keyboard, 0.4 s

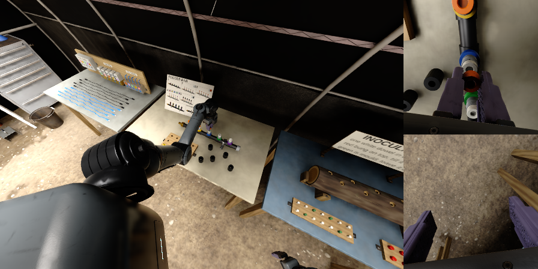R 342 794 -141, 0 100 0, -29 0 96, 94. L 57 764 601, 0 100 0, 68 0 73, 21. Base. Head 73 55. Camera 1719, 0 82 58, 100 0 0

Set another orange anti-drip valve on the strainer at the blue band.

L> f18 s1 x21
